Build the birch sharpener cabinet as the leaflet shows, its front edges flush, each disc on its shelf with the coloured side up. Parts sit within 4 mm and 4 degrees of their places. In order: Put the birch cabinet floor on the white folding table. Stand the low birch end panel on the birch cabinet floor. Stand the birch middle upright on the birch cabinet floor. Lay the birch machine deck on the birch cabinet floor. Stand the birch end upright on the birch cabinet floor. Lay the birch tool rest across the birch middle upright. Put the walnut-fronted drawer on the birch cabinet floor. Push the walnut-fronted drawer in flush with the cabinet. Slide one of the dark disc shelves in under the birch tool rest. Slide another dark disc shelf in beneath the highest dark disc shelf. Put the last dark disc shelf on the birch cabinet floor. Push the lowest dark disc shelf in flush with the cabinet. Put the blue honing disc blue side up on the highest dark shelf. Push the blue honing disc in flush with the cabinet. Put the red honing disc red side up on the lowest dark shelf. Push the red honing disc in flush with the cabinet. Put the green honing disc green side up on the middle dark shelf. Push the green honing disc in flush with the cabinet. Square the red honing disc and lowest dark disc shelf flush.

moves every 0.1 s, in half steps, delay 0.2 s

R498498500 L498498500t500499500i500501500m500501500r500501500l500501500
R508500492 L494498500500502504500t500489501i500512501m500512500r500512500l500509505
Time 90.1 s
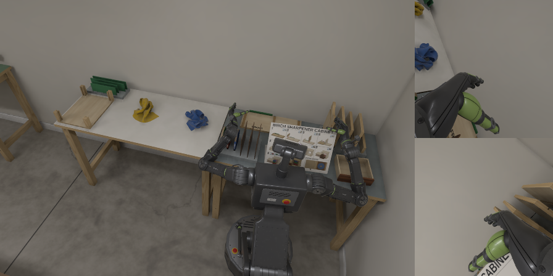C545 R705801584428488569569496572096t515488623i521606624m504606625r487607622l472604602e738871491 L563807626573488567567490426096t515512623i521394624m504394625r487393622l472396602e505873556

R522504480 L488498500502504510500i500513501r500512500l500508504
R533516467494504496500 L480496500506508518500t500486501i500513500m500512500r500512500
R541532455488506490500 L472494499509510526500t500487500i500512500m500512500r500512500l501511503
R541548449482508486500 L466494499509512530500t500487500i500512500m500512500r500512500l500513502
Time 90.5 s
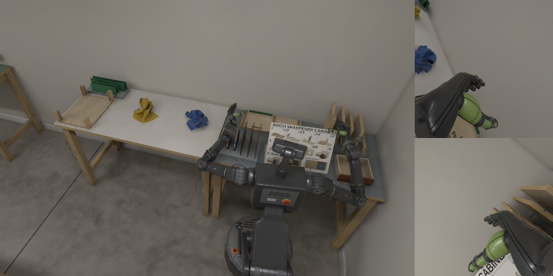C545 R709803581428488569570496572096t515488623i521606624m504606625r487607622l472604602e737873491 L562807627575491565565495424081t515502624i521407625m504405625r487404622l472404607e503872554

R537558447478510484500 L464496501509514532500t500488500i500512500m500512500r500512500l500513501
R531562443476512482500 L464504501509514532500t500489500i500512500m500512500r500512500
R527564441478512482500 L466510501509512532500t500490500i500512500m500512500r500512500l500508499
R519560440480510484500 L468516501509512532500t500491500i500511500m500512500r500512500l500510500
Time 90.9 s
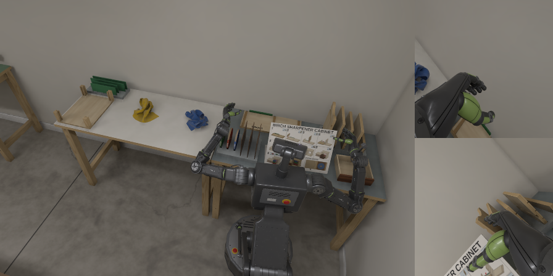C545 R717814570433505574574499567096t515488623i521606624m504606625r487607622l472604602e732881485 L555807626582505557556514419051t515487624i521421625m504419625r488419622l473420610e493866544

R511552438482508486500 L468520503509512532500t500491500i500505500m500505500r500505500l500509500e463456443
R505540446486506490500 L472520503507512526500t500497500i500504500m500505500r500505500l500505500
R501526458492502494500 L480518502504508518500t500496500m500503500r500503500l500502500
R499514474496500498500 L490512502502504512500t500497499m500502499
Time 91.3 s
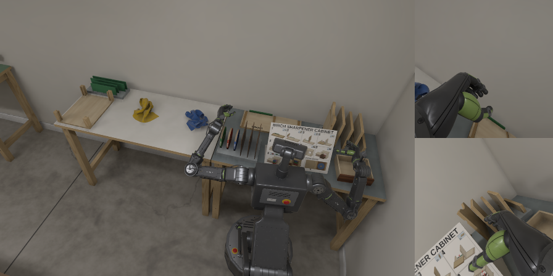C545 R721828556440523577579499562096t515488623i521606624m504606625r487607622l472604602e725889479 L547812626584521551543531415029t515475625i521433625m504431625r488431622l473431609e484857532

Lt501485496i500508498m500504498
L500502502t500494498i500503499m500502499
Lt501489497i500506498m500504499
Lt499507502i500495501m500499501
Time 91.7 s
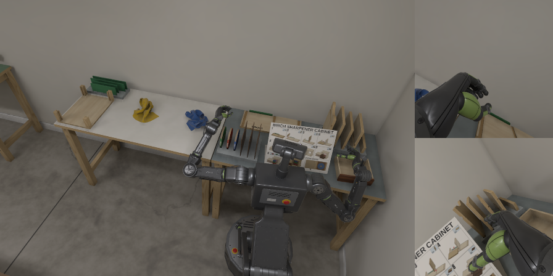C545 R721830551441526576579500561096t515488623i521606624m504606625r487607622l472604602e722892477 L545814626583526548538536415015t516467623i521438625m504435624r488434622l473432609e482854528

hold
hold
R502498502 L502498502t500503501
hold
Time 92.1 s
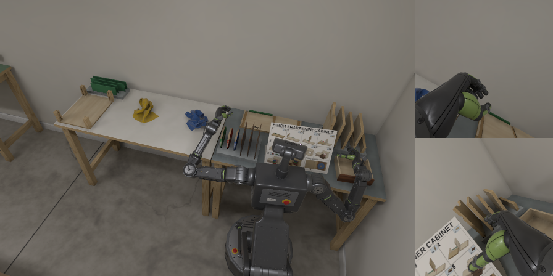C545 R721830551440526576579500562096t515488623i521606624m504606625r487607622l472604602e722891477 L545814626583526548538535415020t515470624i521435625m504435625r488434622l473432609e482854528

hold
R500498502
R500494502 L500496502
R500488502e500486496 L500488502e500486498
R500476502e498474494 L500476502e500474498
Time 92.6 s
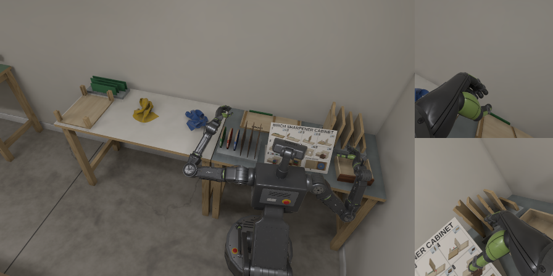C545 R721830551440526576579500562096t515488623i521606624m504606625r487607622l472604602e722891477 L545814626583526548538535415022t515472624i521435625m504435625r488434622l473432609e482854528

R500464500e498464498 L500464500e500464498
R500456500e502456500 L500456502e500458500
R500448502e510450502 L502448502e500450502
R502452502e508452502 L502450502e500454502
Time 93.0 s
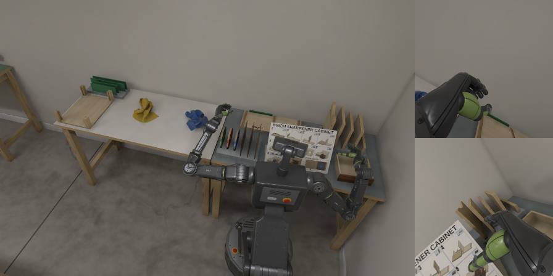C545 R721825551440526576579500562096t515488623i521606624m504606625r487607622l472604602e723886476 L545809626583526548538535415022t515472624i521435625m504435625r488434622l473432609e482849528

R502458502e502460502 L500458502e500460500
R500460500e500460500 L500460502e500462500
R500462500e498462500 L500462500e500464498
R500462502e498462500 L500460500e500462498
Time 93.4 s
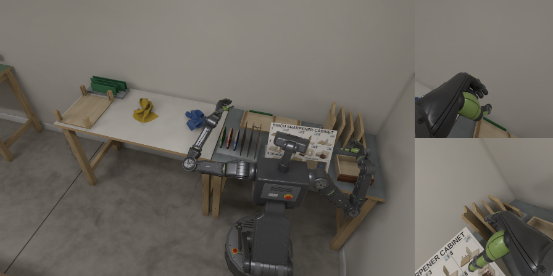C545 R722815551440526576579500562096t515488623i521606624m504606625r487607622l472604602e724876477 L545799626584526548538535415022t515472624i521435625m504435625r488434622l473432609e482839529

R500462502e498462500 L500462502e500462498
R500460500e500460500 L500460502e500462500
R500458500e500460500 L500458500e500460500
R500458500e500458500 L500458500e500460500
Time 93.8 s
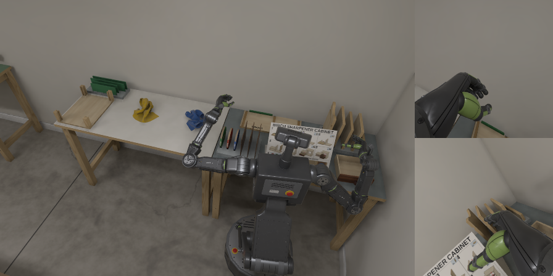C545 R721806551440526576579500562096t515488623i521606624m504606625r487607622l472604602e724867477 L545790626583526548538535415022t515472624i521435625m504435625r488434622l473432609e482830529

R500460500e498460500 L500460500e500460498
R500460500e498460500 L500460500e500460500
R500458502e500458500 L500458500e500460500
R500460500e500460500 L502460500e500460500
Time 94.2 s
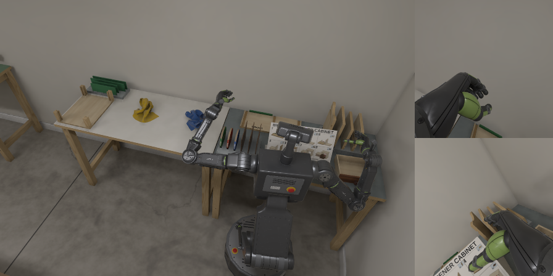C545 R721797551440526576579500562096t515488623i521606624m504606625r487607622l472604602e724858477 L545781626584526548538535415022t515472624i521435625m504435625r488434622l473432609e482821529

R500462500e498462500 L502462500e500462500
R500468500e494468500 L500466500e500466498
R500476500e490476498 L500476500e502476498
Re492488498 L500490500e502490498
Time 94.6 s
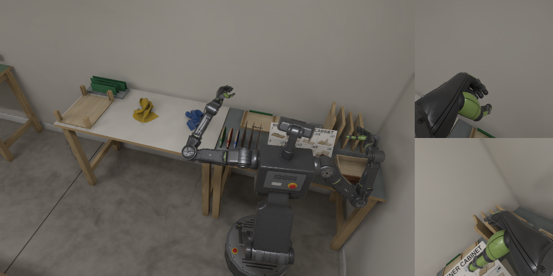C545 R721787551440526576579500562096t515488623i521606624m504606625r487607622l472604602e723848477 L545771626583526548538535415022t515472624i521435625m504435625r488434622l473432609e482810528

Le502498502
hold
hold
hold
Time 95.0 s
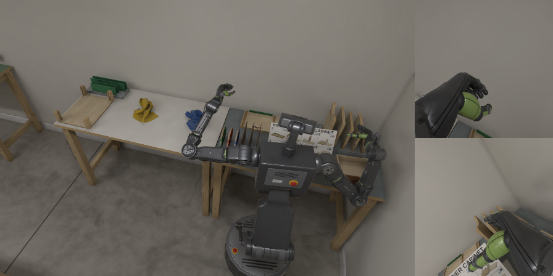C545 R721786552440526576579500562096t515488623i521606624m504606625r487607622l472604602e722846476 L545770627583526548538535415022t515472624i521435625m504435625r488434622l473432609e482809528

hold
B499502496
B496506488
B493512478
B490518468
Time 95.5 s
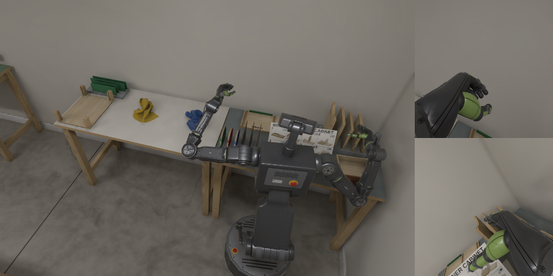C545 R722786551441526576579500561096t515488623i521606624m504606625r487607622l472604602e722846476 L546769627584526548538535414022t515472624i521435625m504435625r488434622l473432609e482809529

B487523458
B485527450
B483531443
B481534436
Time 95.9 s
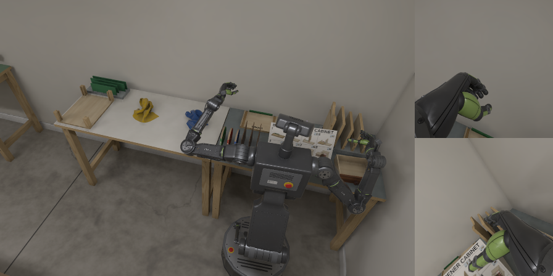C545 R719786537448526582584500554096t515488623i521606624m504606625r487607622l472604602e712846462 L551769629588526540530535411022t515472624i521435625m504435625r488434622l473432609e479809537

B479537430
B479540426
B478542423
B478543421
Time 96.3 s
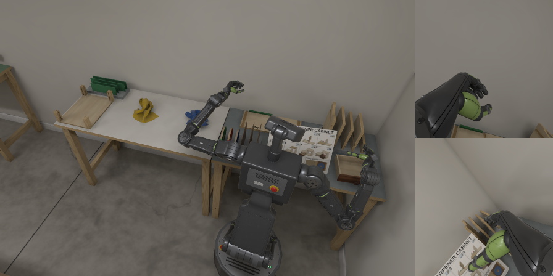C545 R710786509465526590593500536096t515488623i521606624m504606625r487607622l472604602e689846437 L563769632594526522512535407022t515472624i521435625m504435625r488434622l473432609e474809556

B478543422
B478543422
B478541425
R502498502 B479538428
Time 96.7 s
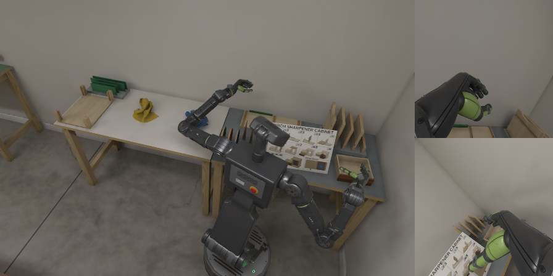C545 R689786475490525596599500510096t515488623i521606624m504606625r487607622l472604602e645846409 L579769632596526496487535407022t515472624i521435625m504435625r488434622l473432609e474809586

B480536433
B482533439
B484529446
B486524454
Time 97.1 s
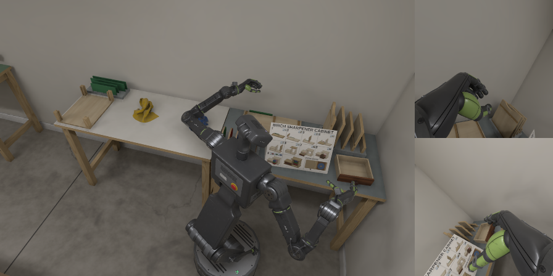C545 R668785454509526596600500491096t515488623i521606624m504606625r487607622l472604602e618846399 L591769630594526478469535412022t515472624i521435625m504435625r488434622l473432609e478809602

B489520463
B492515472
B494510481
hold
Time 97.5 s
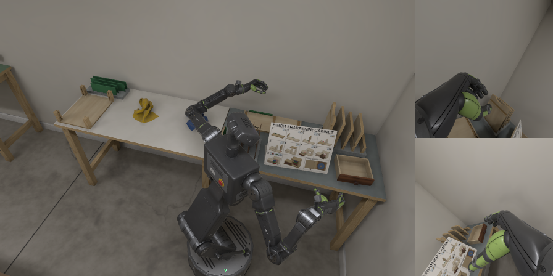C545 R650785442523526594597500476096t515488623i521606624m504606625r487607622l472604602e592846395 L599769627590526465457535417022t515472624i521435625m504435625r488434622l473432609e484809615

hold
hold
hold
hold
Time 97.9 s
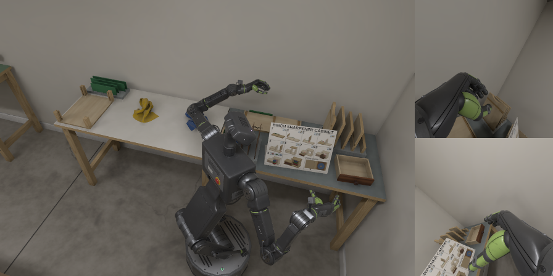C545 R646785440526526593596500473096t515488623i521606624m504606625r487607622l472604602e587846394 L601769626589526462454535418022t515472624i521435625m504435625r488434622l473432609e486809618

hold
L490516510506502502500
L486538518514506506500
L483554526522510508500
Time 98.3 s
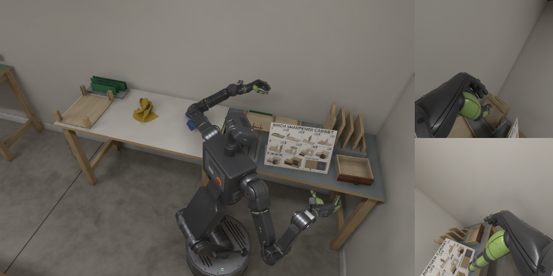C545 R647785440526526593596500473096t515488623i521606624m504606625r487607622l472604602e587846394 L602769626589526462454535418022t515472624i521435625m504435625r488434622l473432609e486809618

L479562532528512509500
L479564532530514511500
L481560530532514513500
L481556526534514513500
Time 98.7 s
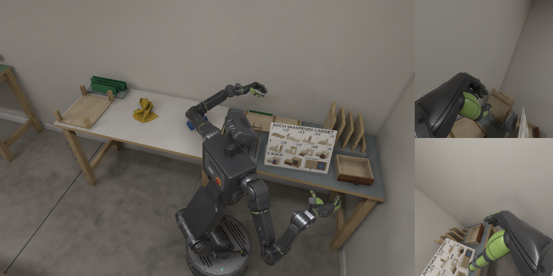C545 R646785439526526593596500473096t515488623i521606624m504606625r487607622l472604602e587846394 L598781631584537461447544428022t515472624i521435625m504435625r488434622l473432609e483816615

L482552524534514513500
L484550524534514513500
L484548524534514511500
L484546522534514511500
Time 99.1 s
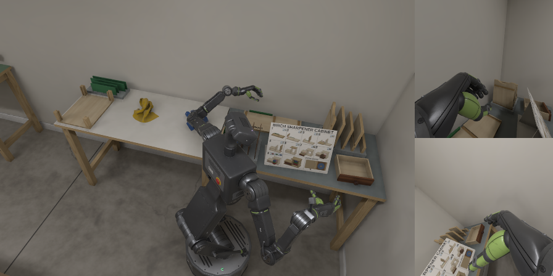C545 R646785440526526593596500473096t515488623i521606624m504606625r487607622l472604602e587846394 L593795637576554463435554446022t515472624i521435625m504435625r488434622l473432609e485824613

L484544522534514513500
L484544520532514513500
L484544520532514513500
L486544520534514513500
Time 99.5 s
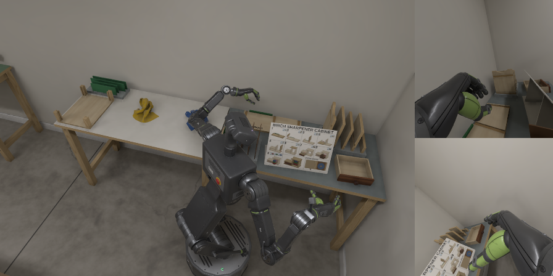C545 R646785440526526593596500473096t515488623i521606624m504606625r487607622l472604602e587846394 L590806643566569471425558468022t515472624i521435625m504435625r488434622l473432609e487826613

L486544520534514511500
L486544518532514511500
L486546518532512513500
L484546518532512513500
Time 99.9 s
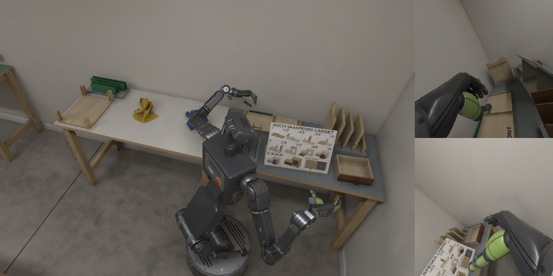C545 R646785440526526593596500473096t515488623i521606624m504606625r487607622l472604602e587846394 L586817648556581483418556491022t515472624i521435625m504435625r488434622l473432609e488826613

L484546520532514513500
L484548520532514513500
L484548520532514513500e492496498
L482552520532514511500e492498498
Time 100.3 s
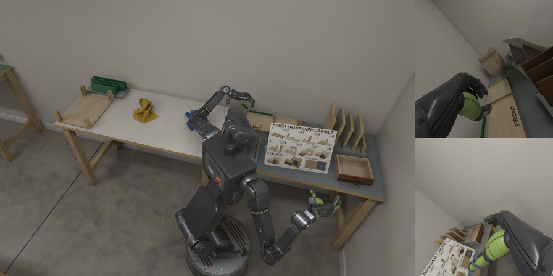C545 R646785440526526593596500473096t515488623i521606624m504606625r487607622l472604602e587846394 L582828652547588498413547513022t515472624i521435625m504435625r488434622l473432609e489826614

L482554522534514511500
L482558522534514513500
L480562524532514513500
L479566528530514511500
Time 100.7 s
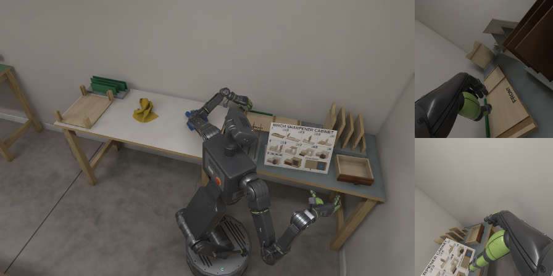C545 R646785440526526593596500473096t515488623i521606624m504606625r487607622l472604602e587846394 L578840658540590516411533533022t515472624i521435625m504435625r488434622l473432609e487826613

L477568528528512511500
L478560524524508510500
L486542518516506506500
L492522510508504504500
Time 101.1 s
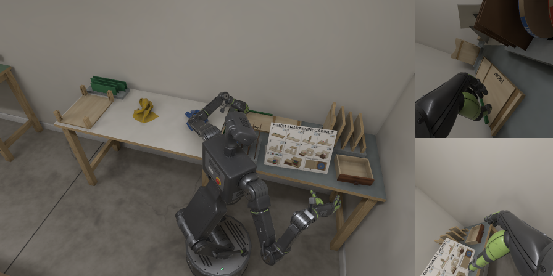C545 R646785440526526593596500473096t515488623i521606624m504606625r487607622l472604602e587846394 L573855665534588533413515548022t515472624i521435625m504435625r488434622l473432609e487829611

hold
hold
hold
hold
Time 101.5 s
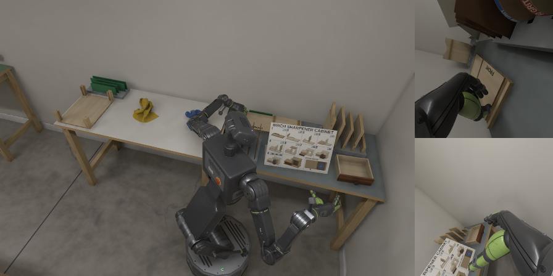C545 R646785440526526593596500473096t515488623i521606624m504606625r487607622l472604602e587846394 L571861667532586539415509551022t515472624i521435625m504435625r488434622l473432609e487830610

hold
L500496498
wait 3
L504520496
L508542494
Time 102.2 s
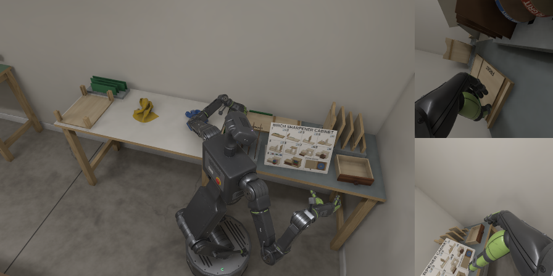C545 R646785440526526593596500473096t515488623i521606624m504606625r487607622l472604602e587846394 L571860667532586539415509551022t515472624i521435625m504435625r488434622l473432609e486830610

L510554494
L510554494498500498500
L506544494
L496528498500500500500
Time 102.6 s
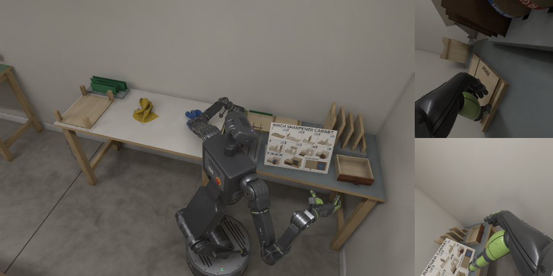C545 R646785440526526593596500473096t515488623i521606624m504606625r487607622l472604602e587846394 L572868666532586539415509551022t515472624i521435625m504435625r488434622l473432609e488834609

L482514502
L466502505
L448502507i500502500
L434502509i500507499
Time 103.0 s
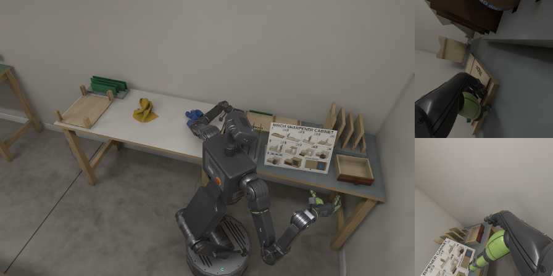C545 R647785440526526593596500473096t515488623i521606624m504606625r487607622l472604602e587846394 L572875666533586538415510551023t515472624i521433625m504435625r488434622l473432609e489837607

L428502509i501509499
L426504509i501511498
L426504509i501511498e464488489
L428504509i500512497
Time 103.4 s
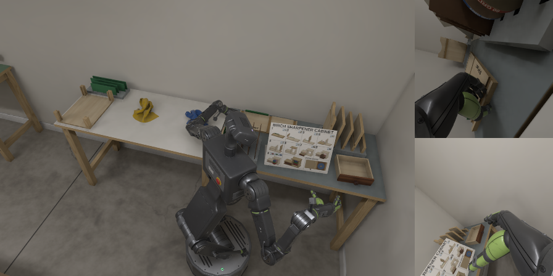C545 R647785439526526593596500473096t515488623i521606624m504606625r487607622l472604602e587846394 L560875667533586538415510551025t515472624i521429626m504435625r488434622l473432609e482836605

L428504511i500512497
L428504511i500512497
L428502511
L428502509
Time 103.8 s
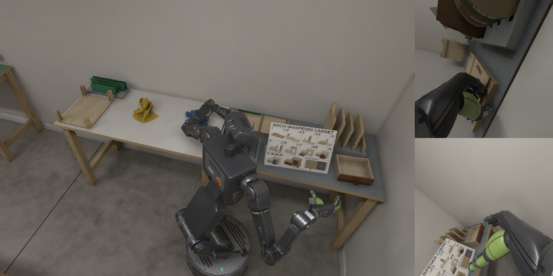C545 R647785439526526593596500473096t515488623i521606624m504606625r487607622l472604602e587846394 L545875669533586538415511551023t515472624i521434625m504435625r488434622l473432609e475834602

L430502509
L432504509
L438504509
L448502507i500505499
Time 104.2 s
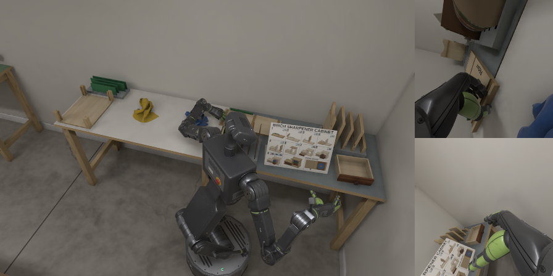C545 R646785439526526593596500473096t515488623i521606624m504606625r487607622l472604602e587846394 L529875672533586538415511551021t515472624i521437625m504435625r488434622l473432609e470833599

L468502505
Li500504499
hold
Li500504499
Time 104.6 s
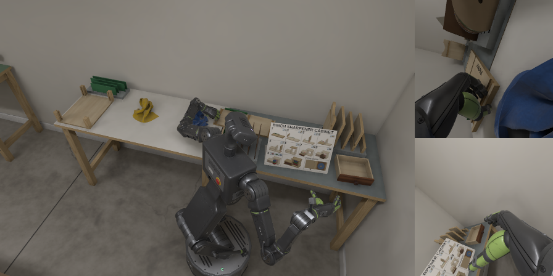C545 R646785439526526593596500473096t515488623i521606624m504606625r487607622l472604602e587846394 L520875673533586538415511551021t515472624i521437625m504435625r488434622l473432609e469832599

Li500503499
hold
L498498500t500501500i500501500m500499500r500499500l500499500
L500478500500502502500i499500500e492486502
L506452498i499500500e486478504
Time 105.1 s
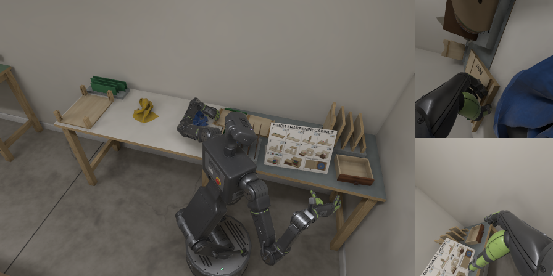C545 R646785439526526593596500473096t515488623i521606624m504606625r487607622l472604602e587846394 L520875673533586538415510551021t515472624i521437625m504435625r488434622l473432609e469832599

L520428494496498500500i500498500e488476506
L534418491488494496500i501497500e496474512
L550422489480488490500
L562436489472484487500
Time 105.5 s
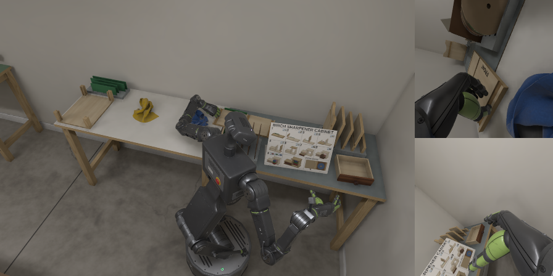C545 R646785440526526593596500473096t515488623i521606624m504606625r487607622l472604602e587846394 L522864672533587536414511550023t515473624i521436625m504434625r488433622l473431609e467827601

L566440489468484487500
L564440487468486487500
L562442485468486487500
L562442487468484487500
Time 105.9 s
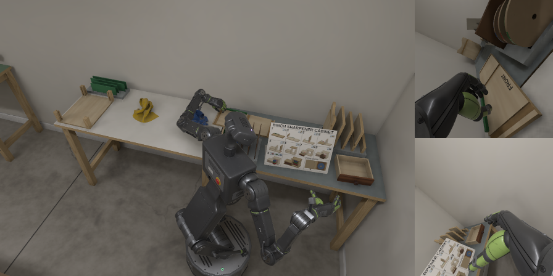C545 R646785440526526593596500473096t515488623i521606624m504606625r487607622l472604602e587846394 L535850670537590521411528536024t515473624i521434625m504434625r488433622l473431609e470823605

L562444487468484489500
L564444487466486491500
L568446489466486491500e514462524
L572450491466486491500
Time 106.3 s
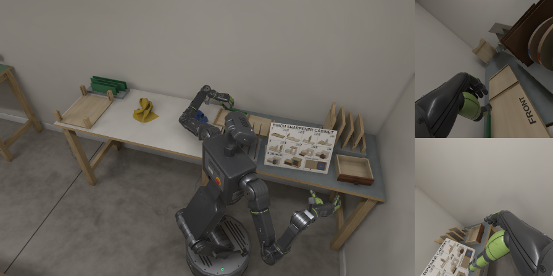C545 R646785440526526593596500473096t515488623i521606624m504606625r487607622l472604602e587846394 L548839667543590506411542519024t515473624i521434625m504434625r488433622l473431609e473820608

L578456492466486493500
L580462494468486495500
L570474497474488499500
L558484499480488500500e536494519
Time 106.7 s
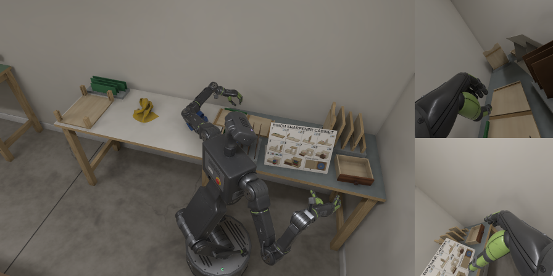C545 R646785440526526593596500473096t515488623i521606624m504606625r487607622l472604602e587846394 L564828664549586487413549497024t515473624i521434625m504434625r488433622l473431609e477811614

L554488501482490502500e546528513
L564492501480490504500e562540513
L584498500478486510500e582534516
L598506498476482516500
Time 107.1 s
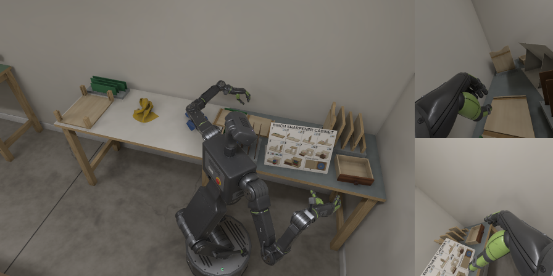C545 R646785440526526593596500473096t515488623i521606624m504606625r487607622l472604602e587846394 L578824663550583476413547482024t515473624i521434625m504434625r488433622l473431609e485809618

L596518500478480522500
L582528502483480526500
L562538507487480528500
L544544511491478528500
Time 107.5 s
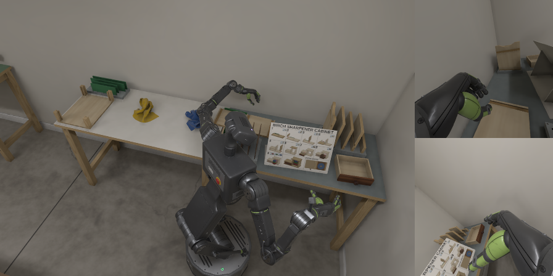C545 R647785440526526593596500473096t515488623i521606624m504606625r487607622l472604602e587846394 L598826663543584467412531464024t515473624i521434625m504434625r488433622l473431609e504814621

L530548515495476528500
L516552520497476528500
L502552524499476528500
L493552526501474528500
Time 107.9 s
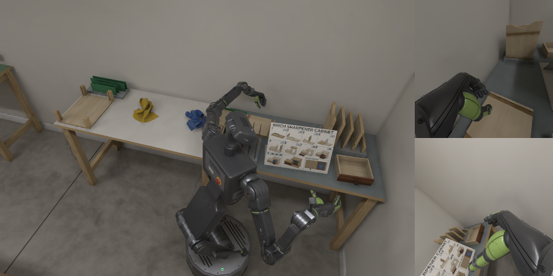C545 R647785440526526593596500473096t515488623i521606624m504606625r487607622l472604602e587846394 L608836665529589465415508449024t515473624i521434625m504434625r488433622l473431609e518812622

L483550530501474528500
L473550535503474526500
L465546537504472524500
L457544539505472526500
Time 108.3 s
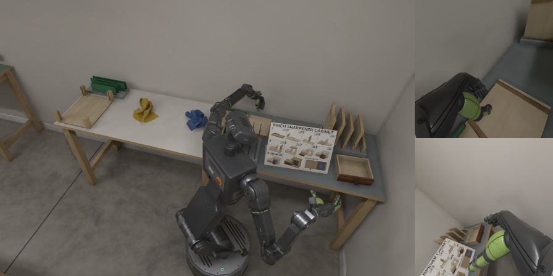C545 R647785440526526593596500473096t515488623i521606624m504606625r487607622l472604602e587846394 L607848672515594469426489433024t515473624i521434625m504434625r488433622l473431609e525811621

L449540541506472524500
L445534541508472522500
L439532543508472522500
L443526539508474520500
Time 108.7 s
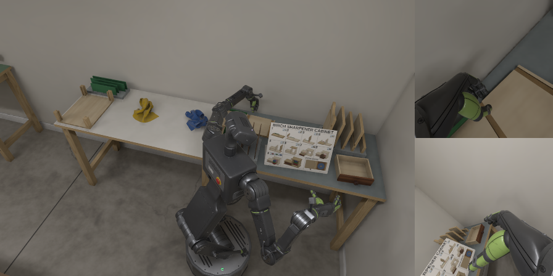C545 R647785440526526593596500473096t515488623i521606624m504606625r487607622l472604602e587846394 L598858681503596474445480419024t515473624i521434625m504434625r488433622l473431609e527811621

L455518529506480516500
L468510519504488510500
L486502506502494504500
hold
